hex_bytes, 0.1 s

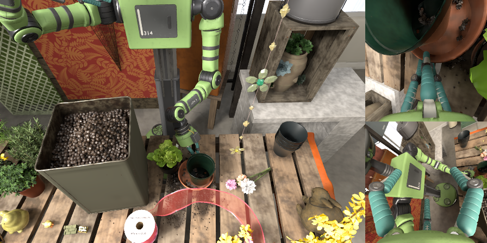R -207 224 639, 80 48 36, 38 5 -92, 102. L 52 841 475, 40 82 -41, -86 19 -47, 12. Camera 867, -1 78 63, 100 2 0

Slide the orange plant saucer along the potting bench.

800800800800800800001800800800800800800E63
